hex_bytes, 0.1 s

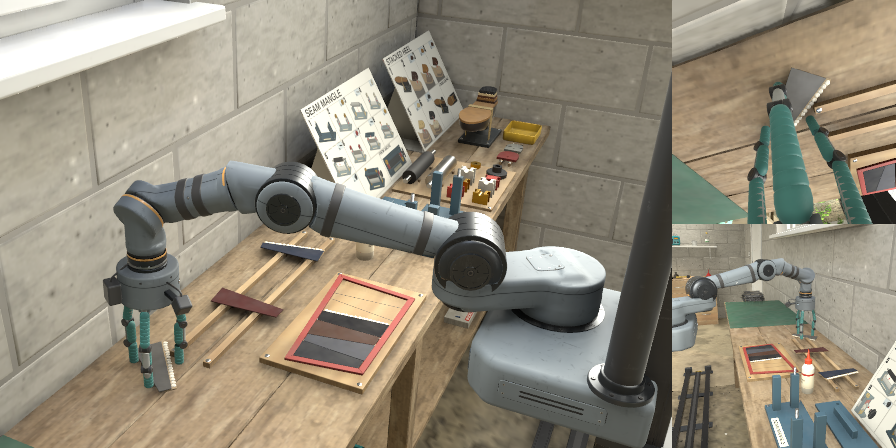R -290 841 1109, -2 100 -2, -1 2 100, 76. Base. Camera 855, 1 45 89, 100 -3 0

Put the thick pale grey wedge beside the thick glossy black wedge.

8008008007F6808800689800800800
